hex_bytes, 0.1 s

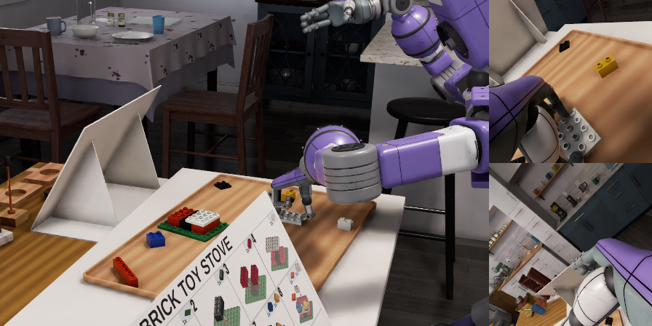R 208 263 1832, -53 21 -82, -82 12 56, 96, tips 15 -12 123, 21 106 124, 4 106 125, -13 107 122. L 125 668 1534, 0 100 0, 80 0 -60, 35, tips 15 -13 111, 15 -82 112, 6 -44 74, -10 -40 66. Base. Camera 680, 1 33 94, 100 -3 0

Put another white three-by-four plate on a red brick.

800800800800800800000800800800800800800800800800800800800800800800800800800AF58067DF7E4800800800800800800800800800800800800
